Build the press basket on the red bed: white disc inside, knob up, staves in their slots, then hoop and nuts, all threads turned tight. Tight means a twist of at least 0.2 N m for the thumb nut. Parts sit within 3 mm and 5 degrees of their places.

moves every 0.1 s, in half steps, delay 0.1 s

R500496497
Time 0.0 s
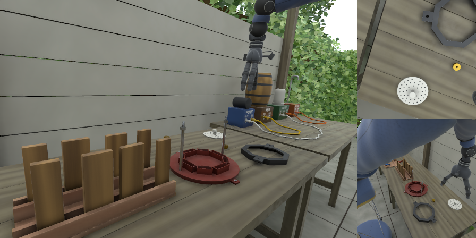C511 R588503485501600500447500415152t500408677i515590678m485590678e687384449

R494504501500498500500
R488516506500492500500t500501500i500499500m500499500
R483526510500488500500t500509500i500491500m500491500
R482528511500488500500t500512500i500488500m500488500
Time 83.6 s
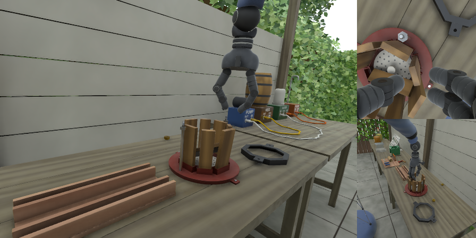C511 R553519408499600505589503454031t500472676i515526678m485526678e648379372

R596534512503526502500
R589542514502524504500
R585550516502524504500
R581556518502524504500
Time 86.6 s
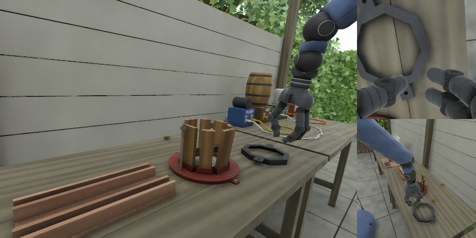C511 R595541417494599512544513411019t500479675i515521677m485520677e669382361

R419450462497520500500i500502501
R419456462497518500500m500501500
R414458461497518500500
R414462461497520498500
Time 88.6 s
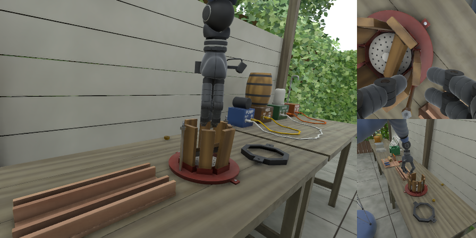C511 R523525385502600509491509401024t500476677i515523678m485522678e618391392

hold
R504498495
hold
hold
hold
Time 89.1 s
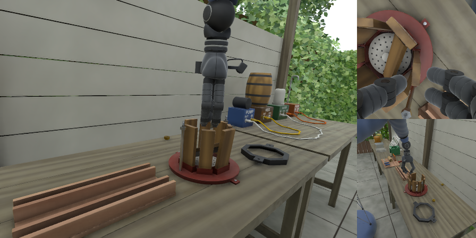C511 R524525384502600509491509401024t500476677i515523678m485522678e619391392

R501512498501500498500t500502500i500499500m500499500
R502526501t500506498i500496499m500496499
R500532503t500503499i500498500m500498500
R502530501t500507498i500494499m500495499
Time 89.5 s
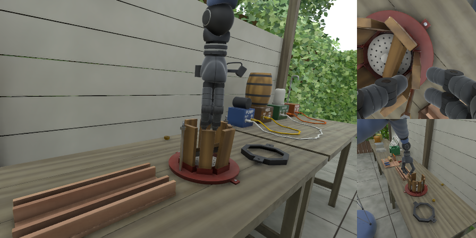C511 R524529385503600509491509401019t500479676i515521678m485520677e616394394

R501524498t500503501i500496501m500496501
R501518498502502501500i500496500
R501510498t500497501i500496500m500496500
R502502497500500500500i500495500m500495500
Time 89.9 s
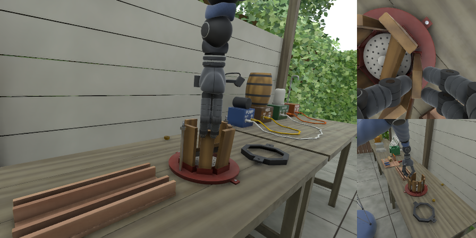C511 R524535386503600509490510401012t500482676i515516678m485517678e615397395

Ri500495500m500495500
R500494497i500495500m500495500
R500478497t500503499i500498499m500498499
R499460494499500502500t500514495i500491496m500491496
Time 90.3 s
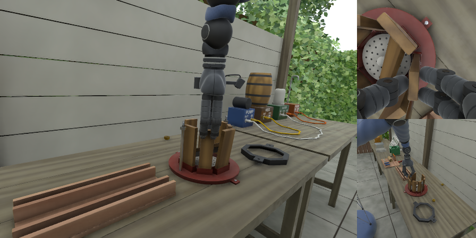C511 R524535385503600509491509401011t500478677i515512678m485512679e615396395

R499450492489498502500t500524489i500484492m500484492
R492450487480496503500t500528486i500480490m500479490
R466464469483488502500
R440480450490478500500i500479490m500479490
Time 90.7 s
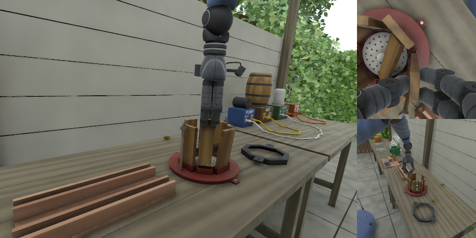C511 R522525383501600500493500400007t500482675i515511678m485512678e619395394

R429492442496474499500e417476500
R429494442498474499500t500526488
R430494440499474502500
R427494438499472502500
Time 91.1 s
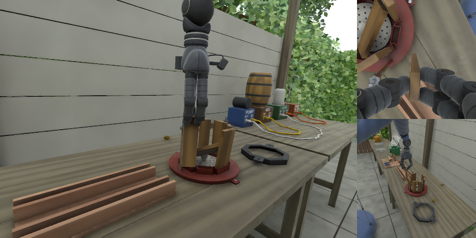C511 R506524371503600497512497401007t500482675i515511678m485512678e598387391

R424494435499470502500
R420494433499470502500
R419494432499470502500
R419494432499470502500e406486472
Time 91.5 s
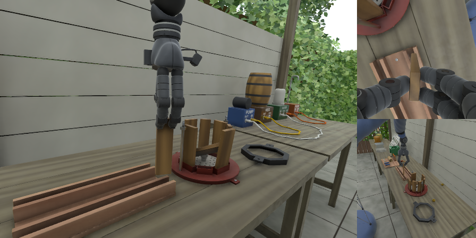C511 R489523357503600498534497406007t500482675i515511678m485512678e574379384

R420494433499470502500e416512489
R419492434499470502500e418534503
R427496440499472502500e426548512
R437500448499476502500e434546508
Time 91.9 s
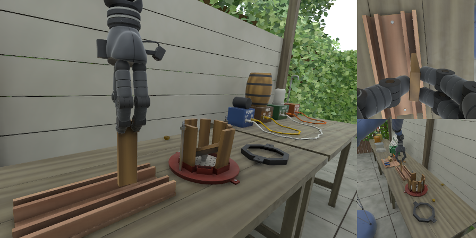C511 R470522342504600498555496417007t500482675i515511678m485512678e554383382

R456510462499484502500e450530503
R478520479499492502500
R494518491
R502508497
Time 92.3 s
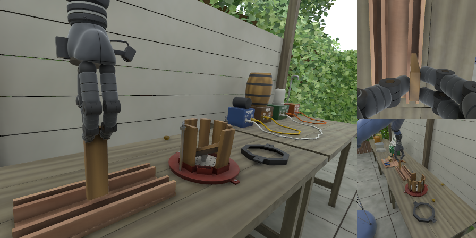C511 R462526336504600498564496423007t500482675i515511678m485512678e546387381

R503498500500500503500
hold
hold
R502502494
